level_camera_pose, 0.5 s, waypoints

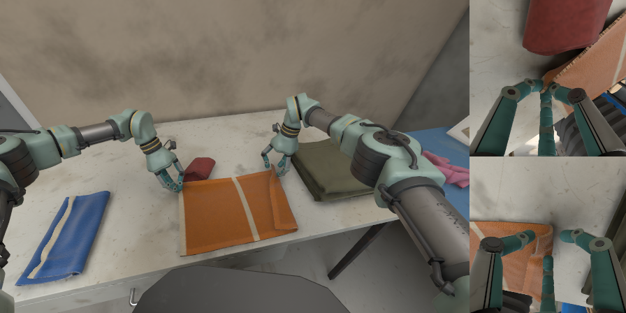R 153 527 520, -15 99 -6, 95 13 -28, 44, tips 0 -29 146, 25 15 146, -27 16 146. L -191 527 428, 37 90 -23, 89 -27 35, 0, tips 0 3 148, 10 -9 148, -3 -5 148. Base. Head 6 42. Camera 1346, 0 67 74, 100 0 0
R538632380485599494595513472044t500500500i500500500m500500500 L452632357537590477589473535000t500500500i500500500m500500500 B500500500 E500500

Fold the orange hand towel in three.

R535623375487599495590510459042m501499500 L452632357537590477589473535043t500470477i466524469m532522467
